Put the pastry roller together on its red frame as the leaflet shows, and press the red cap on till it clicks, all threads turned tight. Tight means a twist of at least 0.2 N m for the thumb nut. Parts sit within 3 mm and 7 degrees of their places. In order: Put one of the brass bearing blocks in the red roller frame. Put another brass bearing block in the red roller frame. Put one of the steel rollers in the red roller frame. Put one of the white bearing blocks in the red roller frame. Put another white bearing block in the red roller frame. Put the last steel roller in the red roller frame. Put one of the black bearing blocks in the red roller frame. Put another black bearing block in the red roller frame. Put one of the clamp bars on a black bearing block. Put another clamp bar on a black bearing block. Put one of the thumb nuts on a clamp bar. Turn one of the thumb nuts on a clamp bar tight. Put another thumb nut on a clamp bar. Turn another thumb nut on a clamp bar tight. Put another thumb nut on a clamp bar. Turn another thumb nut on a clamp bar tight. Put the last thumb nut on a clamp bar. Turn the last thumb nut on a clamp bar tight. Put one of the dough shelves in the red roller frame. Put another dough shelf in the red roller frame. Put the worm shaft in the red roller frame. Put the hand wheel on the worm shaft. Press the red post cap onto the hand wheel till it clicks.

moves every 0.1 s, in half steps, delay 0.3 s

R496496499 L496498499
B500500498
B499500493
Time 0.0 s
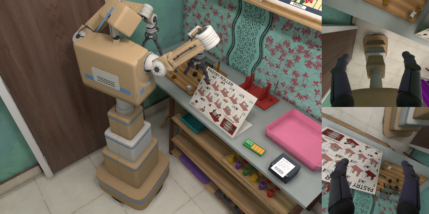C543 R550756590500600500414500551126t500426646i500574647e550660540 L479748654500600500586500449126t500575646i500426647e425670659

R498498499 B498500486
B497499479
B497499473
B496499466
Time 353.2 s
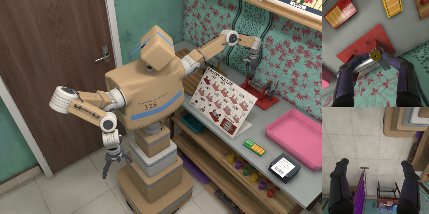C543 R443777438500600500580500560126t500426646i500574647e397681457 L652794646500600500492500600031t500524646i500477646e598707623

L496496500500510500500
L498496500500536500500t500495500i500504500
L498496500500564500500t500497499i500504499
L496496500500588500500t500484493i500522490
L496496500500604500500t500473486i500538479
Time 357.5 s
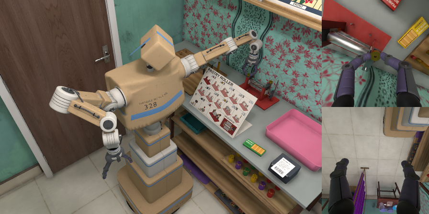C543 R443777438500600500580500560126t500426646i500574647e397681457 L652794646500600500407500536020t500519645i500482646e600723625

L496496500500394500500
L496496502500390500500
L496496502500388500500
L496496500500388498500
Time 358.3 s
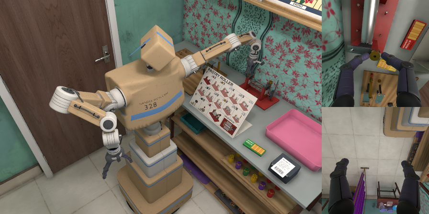C543 R443777438500600500580500560126t500426646i500574647e397681457 L652794646499600500455499411027t500522645i500478646e602712618

L496496502500388498500
L498494500502388500500i500501499
L498496500502388500500t500501501i500499501
L498496500500390500500i500498501
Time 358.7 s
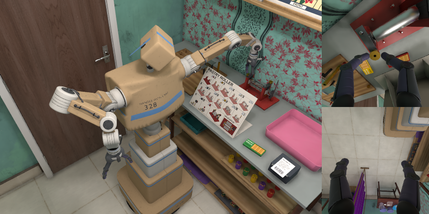C543 R443777438500600500580500560126t500426646i500574647e397681457 L652794646500600499525499403027t500522645i500479645e601708617

L498496500500390500500
L496496500500388500500t500501500
L496496502502390500500t500501500
L498496502502390500500i500499500
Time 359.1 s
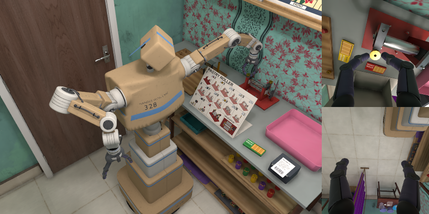C543 R443777438500600500580500560126t500426646i500574647e397681457 L652794646500600499593500464029t500523646i500478646e599704618

L498496500502388500500i500499501
L498496500500388500500
L496496500500388500500
L496496500500388500500
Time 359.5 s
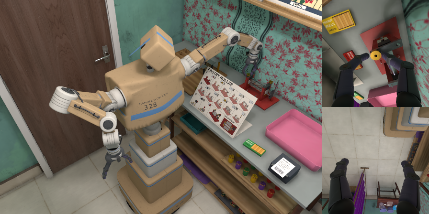C543 R443777438500600500580500560126t500426646i500574647e397681457 L652794646500600500594500535030t500524646i500477646e598703619

L496496502500394500500
L498498502500402500500
L498496500502418500500
L496496500500454502500
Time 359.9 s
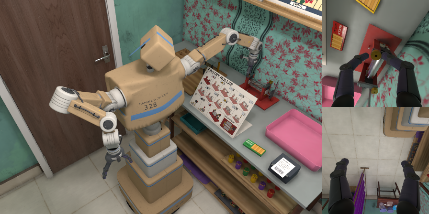C543 R443777438500600500580500560126t500426646i500574647e397681457 L652794646501600500528500596031t500524646i500476647e597704622

hold
hold
hold
hold
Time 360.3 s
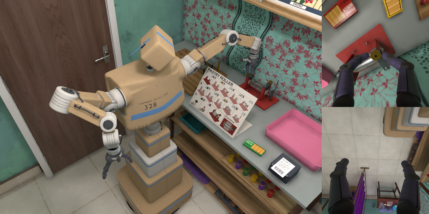C543 R443777438500600500580500560126t500426646i500574647e397681457 L652794646500600500490500599031t500524646i500476647e597706622

L498498502
hold
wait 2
L496496500500502498500t500491501i500506500
L496496500500504498500
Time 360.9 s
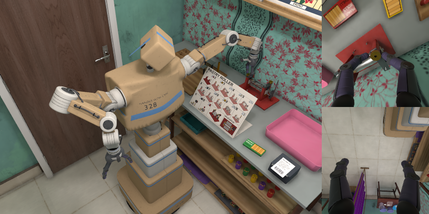C543 R443777438500600500580500560126t500426646i500574647e397681457 L652794646500600500490500600031t500524646i500476647e598707622

L496496500500506500500t500495500i500506500
L498498500500510500500t500493497i500510497
L498498500500536500500t500479490i500529486
L498498500500568500500t500468482i500543472
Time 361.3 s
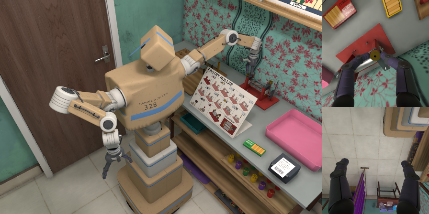C543 R443777438500600500580500560126t500426646i500574647e397681457 L652794647500600500493500600024t500519647i500479647e597706623

L498496500500592500500t500464479i500547467
L496494500500606500500t500468482i500543473
L496494500500612500500t500466480i500546469
L496494500500614500500
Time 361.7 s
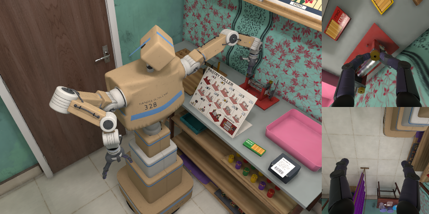C543 R443777438500600500580500560126t500426646i500574647e397681457 L652794647500600500537500593019t500517646i500482646e598705621

L496494500500616498500
L496494500498616498500
L496494500498614500500
L496494500500616500500
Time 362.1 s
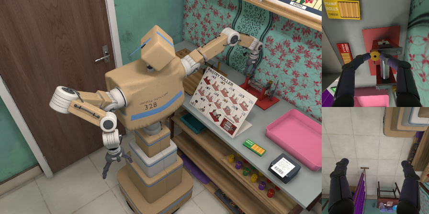C543 R443777438500600500580500560126t500426646i500574647e397682457 L652794647500600500590500544018t500517645i500482646e598704620

L496494500500612500500
L496494500500614500500
L496494502500614498500
L496494502498612498500
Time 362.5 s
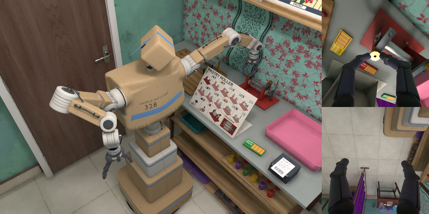C543 R443777438500600500580500560126t500426646i500574647e397682457 L652794646500600500592500461018t500517645i500482646e599704618

L496494502500602500500
L496494502500582500500
L496494500500546500500
L496494500500516500500t500469483i500542474
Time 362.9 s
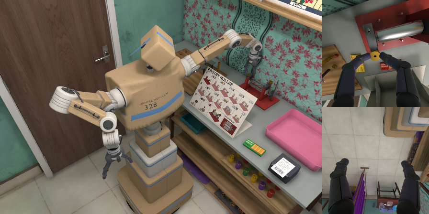C543 R443777438500600500580500560126t500426646i500574647e397682457 L652794646500600500524500403018t500517645i500482646e601707616

Lt500466480i500546469
hold
L496494502498504500500
L496494502498534500500
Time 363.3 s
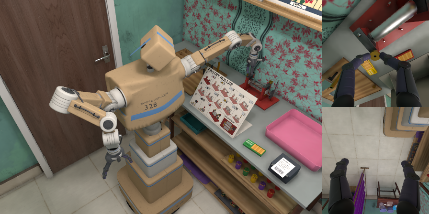C543 R443777438500600500580500560126t500426646i500574647e397682457 L652794646500600500503500400019t500517645i500482646e601708616

L496494502500566500500
L496494500500584500500e506526506
L498494500500580500500t500469483i500542474
L496494500500552498500t500466480i500546469
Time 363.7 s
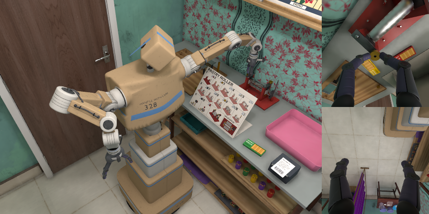C543 R443777438500600500580500560126t500426646i500574647e397682457 L652794646499600499487499401018t500517645i500482646e601708617

hold
hold
hold
hold
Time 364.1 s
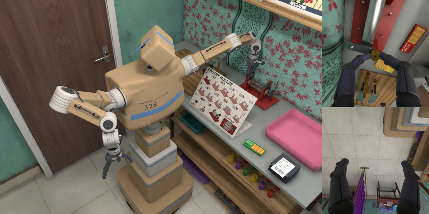C543 R443777438500600500580500560126t500426646i500574647e397681457 L652794646500600500444500417019t500517645i500482646e602712617

hold
hold
L498492500
L498492500500502500500
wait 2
L496492500500516500500
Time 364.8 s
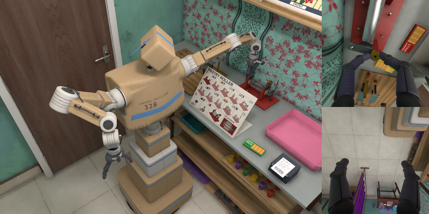C543 R443777438500600500580500560126t500426646i500574647e397681457 L652794646500600500445500417019t500517645i500482646e602712617

L496492500500528500500
L496492500500534500500
L496492500500532500500
L496494500500522500500
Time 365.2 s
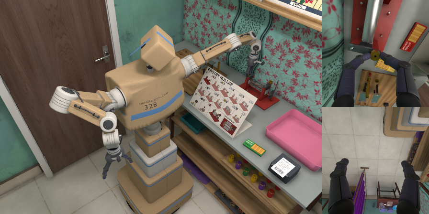C543 R443777438500600500580500560126t500426646i500574647e397681457 L652794646500600500437500422019t500517645i500482646e602713618

hold
hold
Lt500474486i500537479
Lt500490496i500514495
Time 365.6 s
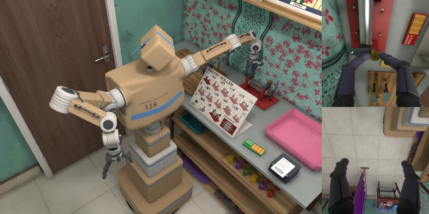C543 R443777438500600500580500560126t500426646i500574647e397681457 L652794646499600500426500432019t500517645i500482646e602714618

Lt500501500i500499500
Lt500503500i500497500
Lt500504500i500496500
Lt500508500i500493500
L496496500
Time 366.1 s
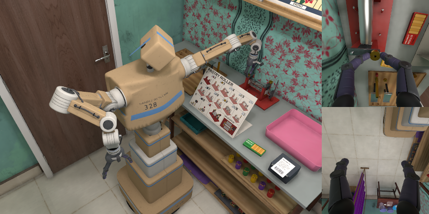C543 R443777438500600500580500560126t500426646i500574647e397681457 L652794646500600500426500433024t500520646i500479647e602714618

Li500496500
L498494500t500501500i500499500
L498478502
L496462502
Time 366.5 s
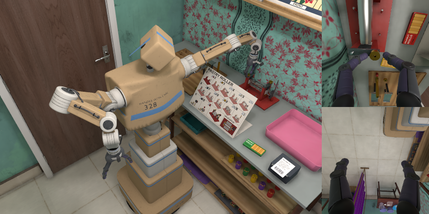C543 R443777438500600500580500560126t500426646i500574647e397681457 L652794646499600500426500433037t500527646i500473647e602714618

L496458500
L496464500
L496476500
hold
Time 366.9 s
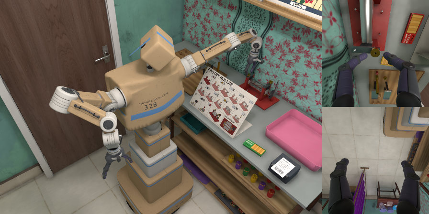C543 R443777438500600500580500560126t500426646i500574647e397681457 L652789646500600500426500433038t500528646i500473647e601712619

hold
hold
hold
hold
L498498500
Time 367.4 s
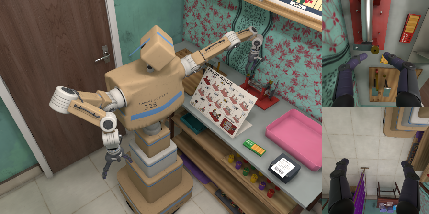C543 R443777438500600500580500560126t500426646i500574647e397681457 L652785646499600500426500433038t500528646i500473647e600710619

L498500500
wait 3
B496498500
B485493501
B471487501
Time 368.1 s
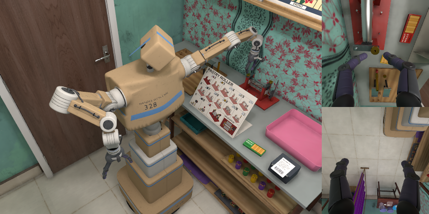C543 R443777438500600500580500560126t500426646i500574647e397681457 L652786646499600500426500433038t500528646i500473647e601710619

B461483501
B459482502
B463484502
L502500496 B475489501
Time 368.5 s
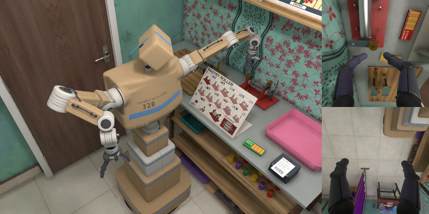C543 R438777441499600500580500560126t500426646i500574647e390682460 L647786649499600500426500433038t500528646i500473647e594710623

hold
hold
hold
hold
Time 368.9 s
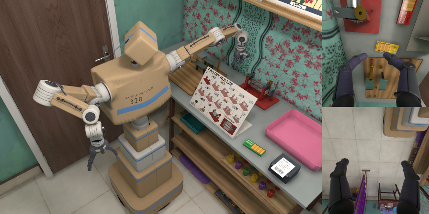C543 R422777449500600500580500560126t500426646i500574647e377681467 L630785659500600500426500433038t500528646i500473647e580710631

hold
hold
hold
hold
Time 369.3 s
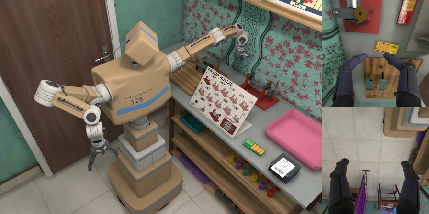C543 R423777449500600500580500560126t500426646i500574647e377681468 L631786659499600500426500433038t500528646i500473647e579710631

L484500499500482500500
L468504497500460500500
L450508494500432500500
L437512491500410498500
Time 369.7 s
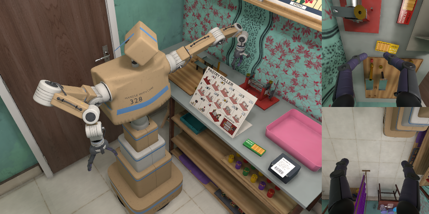C543 R423777449500600500580500560126t500426646i500574647e377681468 L631786659499600500426500433038t500528646i500473647e579710631

L429516490500396498500
L425516490500392500500
L422518491500390502500
L425516490500392502500
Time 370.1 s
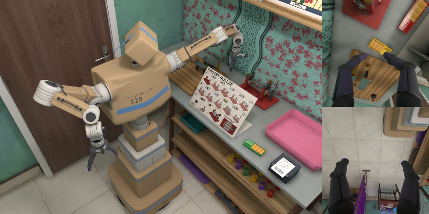C543 R423777449500600500580500560126t500426646i500574647e377681468 L620789657501600500473500404038t500528646i500473647e581700618

L425516490500394502500
L425518490500392500500
L426518492500392500500e490482495
L428516496500392502500e492488501
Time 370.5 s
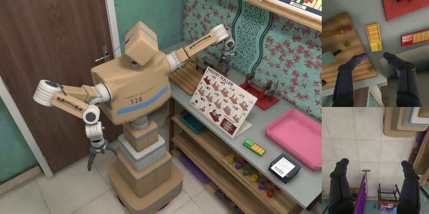C543 R423777449500600500580500560126t500426646i500574647e377681468 L604793655500600500552500415038t500528646i500473647e579693613

L435516511500394502500
L438518521500392502500
L439518515500394500500
L438518501500394500500e490496519
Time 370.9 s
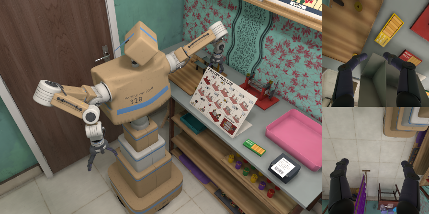C543 R423777449500600500580500560126t500426646i500574647e377681468 L589797654500600500598500480038t500528646i500473647e576689615

L433518484500390500500e493496511
L434516476500394500500e493496509
L440518473500402500500
L446522475500414502500
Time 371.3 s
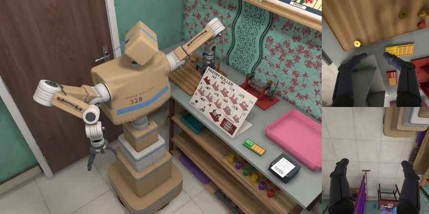C543 R423777449500600500580500560126t500426646i500574647e377681468 L576802656500600500582500557038t500528646i500473647e574689620

L459526481500436502500
L473532488500456500500
L486532495500478500500
L494528498
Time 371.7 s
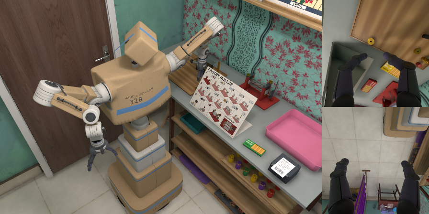C543 R423777449500600500580500560126t500426646i500574647e377681468 L565806651500600500534500594038t500527646i500473647e573689622

L498520500
L498514500
L498510502
L498506502
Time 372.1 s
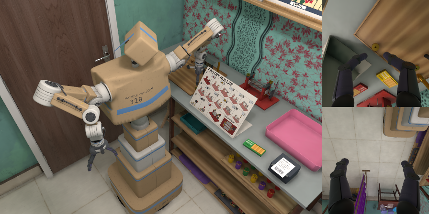C543 R423777449500600500580500560126t500426646i500574647e377681468 L561813649500600500513500599038t500527646i500473647e574694627

hold
L498498500
L498498500
hold
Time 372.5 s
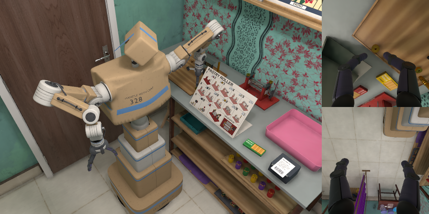C543 R423777449500600500580500560126t500426646i500574647e377681468 L561816649500600500514500599038t500527646i500473647e575696628

hold
hold
L498498502
hold
L498498502
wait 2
L498516502
L498532502498500500500
L500538502
L498536502
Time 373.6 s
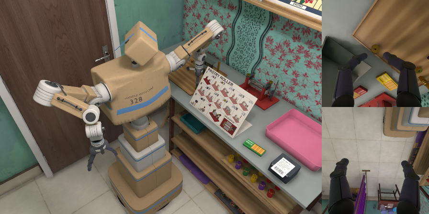C543 R423777449500600500580500560126t500426646i500574647e377681468 L561816649500600500514500599038t500527646i500473647e575696628

L498530502
L498520500500500498500
L498512500
L498506500
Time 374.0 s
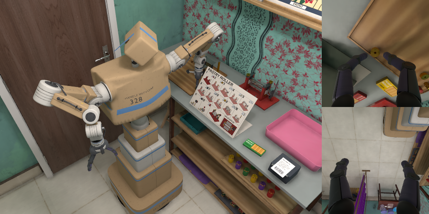C543 R423777449500600500580500560126t500426646i500574647e377681468 L561824650499600499514501599038t500527646i500473647e576703633

L498502502
L498502502
hold
Li500500501
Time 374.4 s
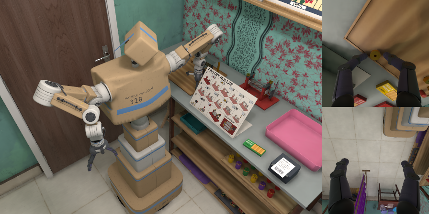C543 R423777449500600500580500560126t500426646i500574647e377681468 L561828649500600499514501599038t500527646i500473646e576706635

Lt500494500i500505501
Lt500488500i500511501
Lt500489500
Lt500495500i500511500
Lt500498500i500503500
Lt500495498i500508497
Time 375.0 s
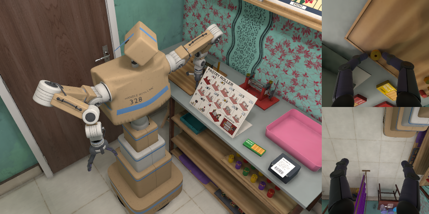C543 R423777449500600500580500560126t500426646i500574647e377681468 L561828649500600499514501599031t500522646i500475647e576706635

Lt500490496i500516494
Lt500487495i500522492
L498498504t500488495i500520493
L498478504
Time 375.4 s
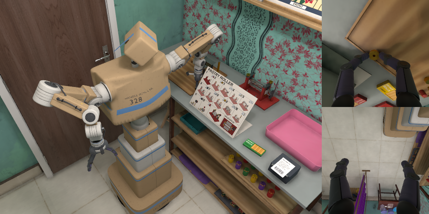C543 R423777449500600500580500560126t500426646i500574647e377681468 L561828649500600499514501599021t500516646i500478647e576706635

L500450502
L504416504500496500500
L509394509500486500500
L532392523500464500500e477422444
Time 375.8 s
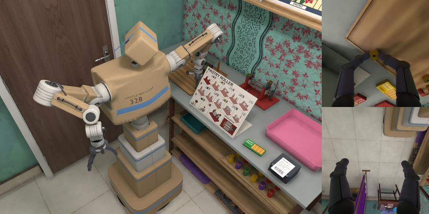C543 R423777449500600500580500560126t500426646i500574647e377681468 L562823650500600499514500599020t500516646i500479646e576702632

L555406539500442500500e477442458
L580426551498420500500e479464484
L598442556498404500500
L606454557498396500500
